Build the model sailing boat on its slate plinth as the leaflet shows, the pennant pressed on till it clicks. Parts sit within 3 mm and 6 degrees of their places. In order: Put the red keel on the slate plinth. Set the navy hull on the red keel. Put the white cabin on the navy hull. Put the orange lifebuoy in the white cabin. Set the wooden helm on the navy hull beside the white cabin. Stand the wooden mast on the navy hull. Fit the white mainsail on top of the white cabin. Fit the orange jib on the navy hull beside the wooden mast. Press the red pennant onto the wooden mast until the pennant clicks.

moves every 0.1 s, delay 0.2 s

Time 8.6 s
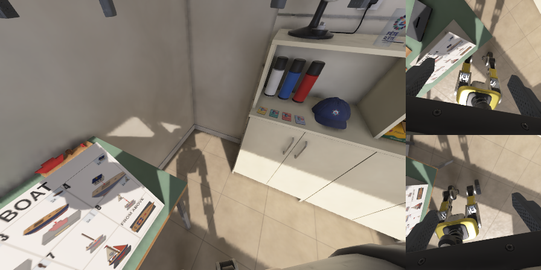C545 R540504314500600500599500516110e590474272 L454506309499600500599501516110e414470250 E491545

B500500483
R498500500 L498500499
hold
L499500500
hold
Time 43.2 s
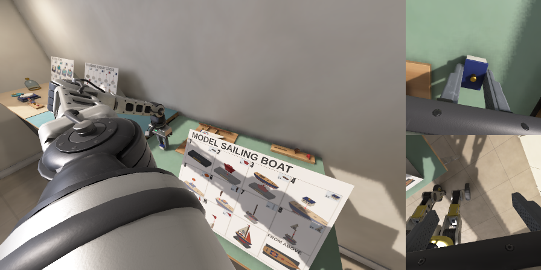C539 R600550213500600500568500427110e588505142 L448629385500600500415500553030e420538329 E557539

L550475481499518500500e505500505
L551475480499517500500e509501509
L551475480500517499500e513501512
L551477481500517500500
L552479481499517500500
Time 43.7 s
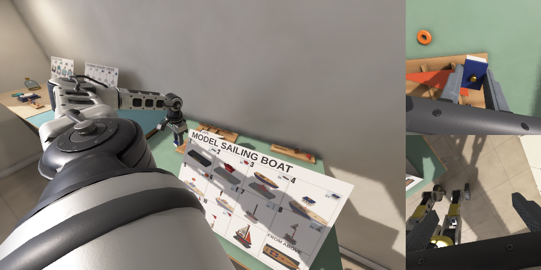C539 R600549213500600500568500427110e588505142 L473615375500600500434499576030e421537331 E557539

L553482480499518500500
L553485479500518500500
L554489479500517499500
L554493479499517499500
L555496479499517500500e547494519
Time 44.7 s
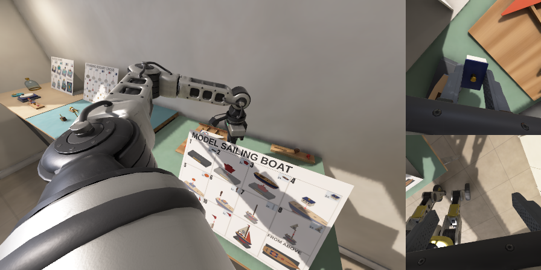C539 R600550213500600500568500427110e587504142 L533602353500600500496500600030e462533351 E557539

L529507488500509499500
L511510495500503499500
L502507500
hold
L499500500500500500500
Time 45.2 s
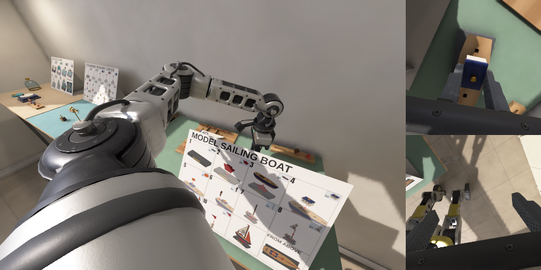C539 R600550213500600500568500427110e587504142 L552606345500600500517500598030e483534351 E557539

L499500500
L500500500
L504502500
L507504499
L510505498500501501500
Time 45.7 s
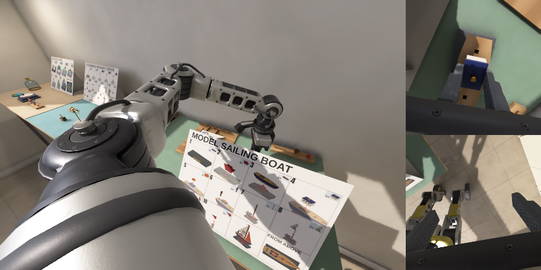C539 R600550213500600500568500427110e587504142 L552606345500600500517500598030e482534351 E557539

L512506497
L508507498
L503507499
L500506500
L500504500
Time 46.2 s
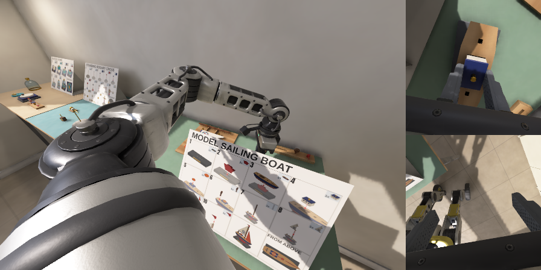C539 R600550213500600500568500427110e587504142 L557609344499600500518500598030e488535350 E557539

L500502500
hold
hold
L500501500
L500502500
L500502500
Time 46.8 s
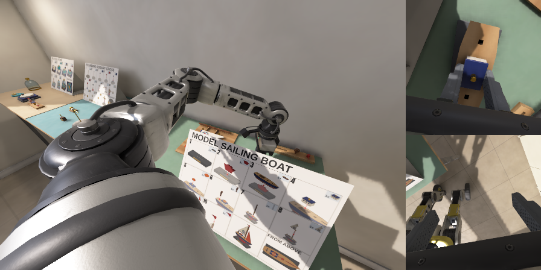C539 R600550213500600500568500427110e587504142 L557611344499600500518500598030e488536350 E557539

L500502500500500500513
hold
hold
hold
L500498500
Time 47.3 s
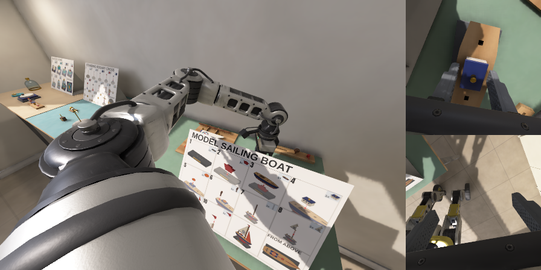C539 R600550213500600500568500427110e587504142 L557612344499600500518500598043e488537350 E557539

L500493500
L498486500500499501507
L489483502500497501500
L477484504500494502500
L461490507501489504500
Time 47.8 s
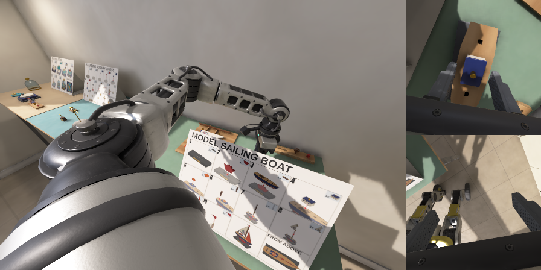C539 R600550213500600500568500427110e587504142 L556607344498600500517500599050e488535350 E557539

L449497509501486505500
L444502509500485505500
L444504509499485505500
L446507508499484505500
L447512508499484506500
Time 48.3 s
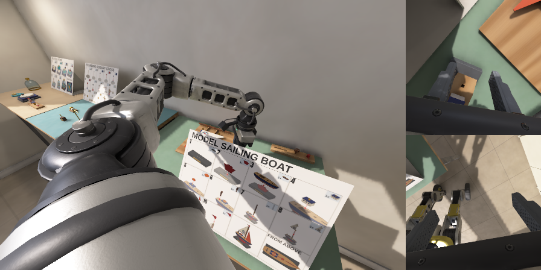C539 R600550213500600500568500427110e587504142 L532604348491600500494500600050e469534351 E557539

L448517508499485506500
L449521508499485506500
L450523507498485505500
L452524507498485505500
L458522506498486504500
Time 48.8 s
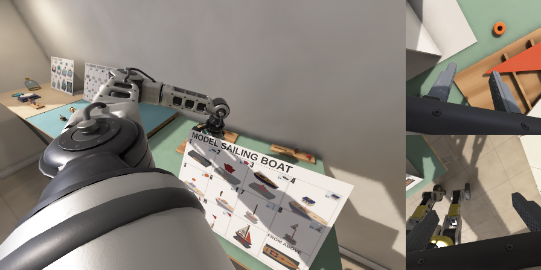C539 R600550213500600500568500427110e587504142 L503613353482598493465500594050e447536347 E557539

L465519505499489503500
L476513503499493502500
L486507502499496502500
L494503501500498501500
hold
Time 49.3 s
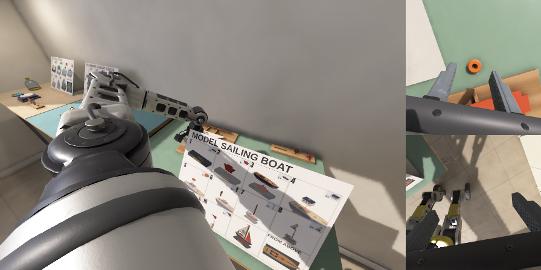C539 R600550213500600500568500427110e587504142 L484623355479597486446500584050e435537341 E557539

hold
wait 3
L501500501
hold
hold
hold
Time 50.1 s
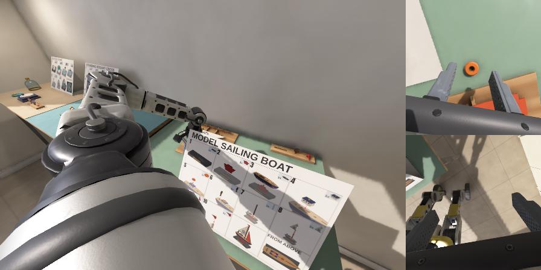C539 R600550213500600500568500427110e587504142 L483624356478597486445500584050e435537341 E557539

L500503500
L500507499
L499513499
L499517499
L499517499
L500514500
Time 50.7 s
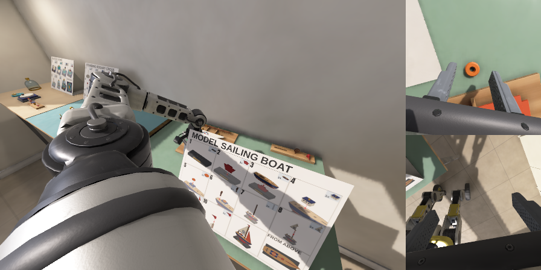C539 R600550213500600500568500427110e587504142 L483627355478597486445500584050e436537342 E557539

L500510500
L500506500
hold
L500501500
L500500500500500500460
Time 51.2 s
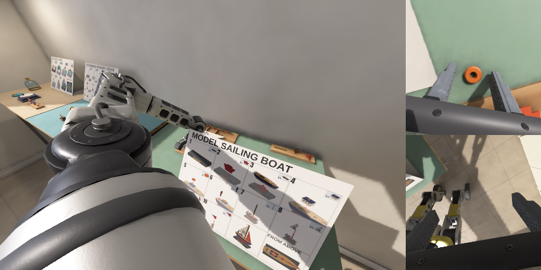C539 R600550213500600500568500427110e587504142 L483634355478597486445500584050e439538344 E557539

L500500500500500500460
L500500500500500500460
hold
hold
hold
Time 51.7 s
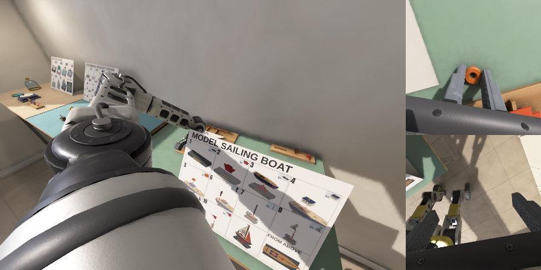C539 R600550213500600500568500427110e587504142 L483634355478597486445500584023e439538344 E557539

hold
L501494500
L504487501
L514475506
L525466511
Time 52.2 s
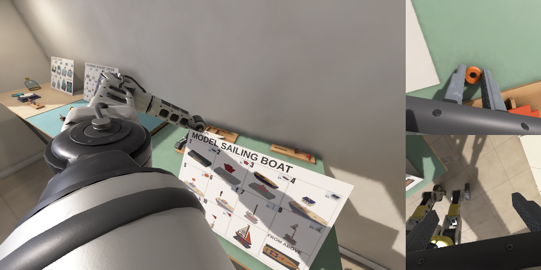C539 R600550213500600500568500427110e587504142 L483632355478597486445500584023e439538343 E557539

L532461514
L535459515e521494510
Re501502500 L535458515e525491510
L535459515
L535460514
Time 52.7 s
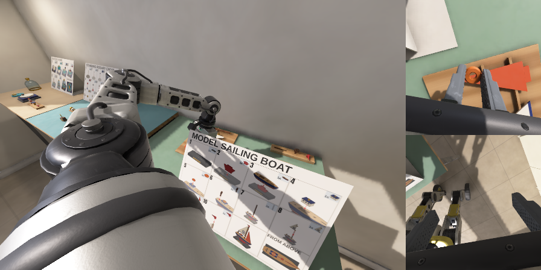C539 R600550213500600500568500427110e588505142 L500610363478597486445500584023e447535347 E557539

L535462511
L535468506
L536476500
L536484493
L536492486
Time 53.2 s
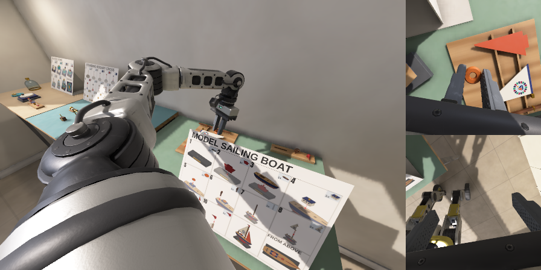C539 R600550213500600500568500427110e588505142 L518592368478597486445500584023e461531351 E557539

L535501477
L536508471e529499499
L536513466e532500498
L536517463e532501496
L534519464e530506495
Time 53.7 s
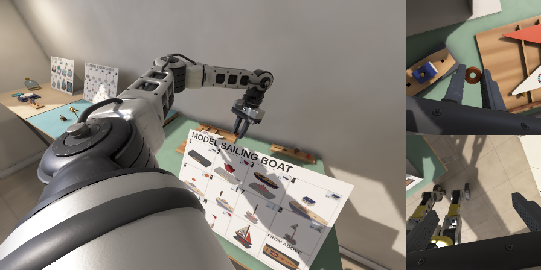C539 R600550213500600500568500427110e588505142 L538591356478597487445499584023e478529351 E557539

L530518468e528508494
L518516481499500499500
L506514493
L501508499
hold
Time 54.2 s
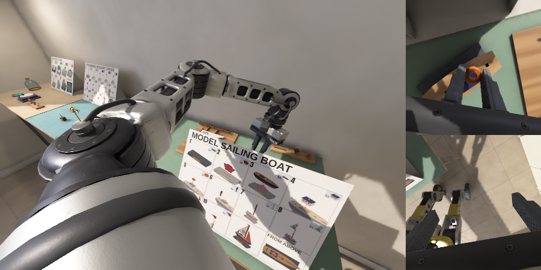C539 R600550213500600500568500427110e587505142 L552600341478597486445500584023e493532349 E557539

hold
L502501502
L504502504
L507504505
L510505506
L508506505
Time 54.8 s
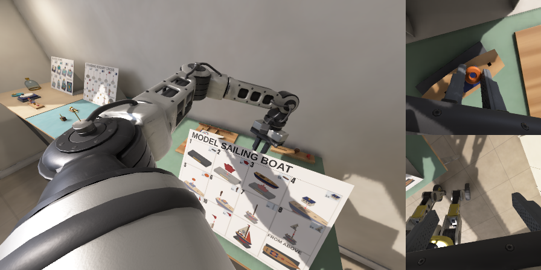C539 R600550213500600500568500427110e588505142 L554602342479597486445500584023e495534348 E557539

L504505503
L502505502
L501505501
L500505500
L499504500
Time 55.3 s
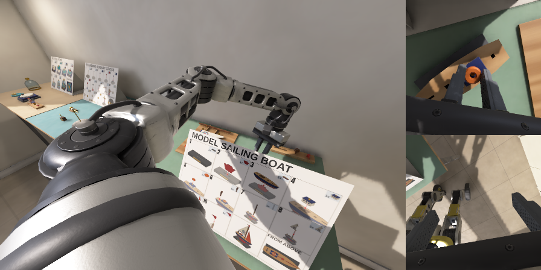C539 R600550213500600500568500427110e588505142 L557605344479597486445500584023e498535347 E557539

hold
L500500500
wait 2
L500502500
L500504500
L500504500
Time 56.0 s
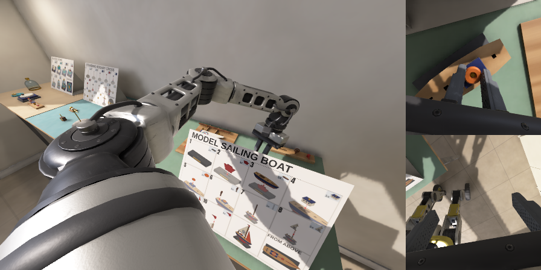C539 R600550213500600500568500427110e588505142 L557606344479597486445500584023e498536347 E557539

L500501500500500500515
hold
hold
hold
L500499500
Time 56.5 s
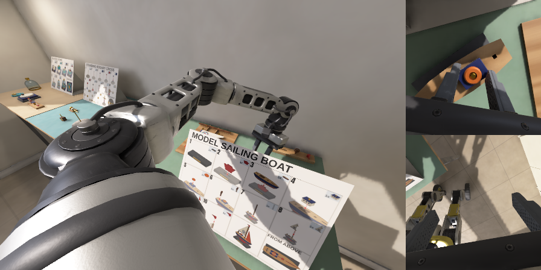C539 R600550213500600500568500427110e588505142 L557607344478597486446500584038e499536347 E557539

L499490499
L496478498501501499500
L488465493502505497500
L480457488503508496500
L475453486503509495500
L474452485503510494500
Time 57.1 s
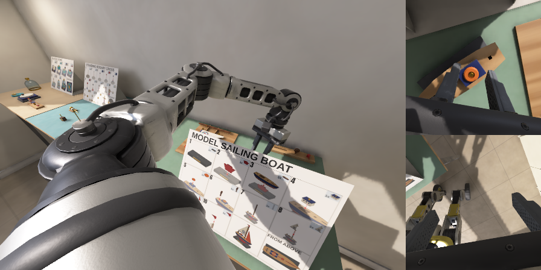C539 R600550213500600500568500427110e587505142 L554598342480597488448500586038e494532348 E557539

L473452484502510494500e465481502
L473451484502510494500
L473451484502511494500
L474453484502511495500
L477458486501509495500
